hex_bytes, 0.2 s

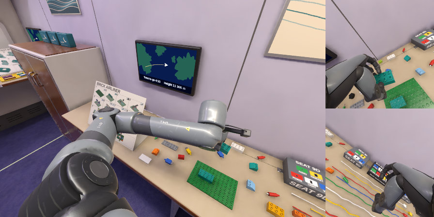R 650 411 30, 0 100 0, 57 0 82, 26, tips 17 17 107, 27 75 108, 6 44 75, -13 41 67. L 228 422 353, 11 99 -12, -52 -5 -85, 15, tips 18 -24 109, 26 -66 110, 6 -46 63, -14 -43 57. Base. Head 45 35. Camera 1393, 0 57 82, 100 0 0

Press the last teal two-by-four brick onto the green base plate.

800800800800800800BB0800800800800800800800800800800800800895897A717ED8B176BFFF800800800800800800800800800800800800800800800800800
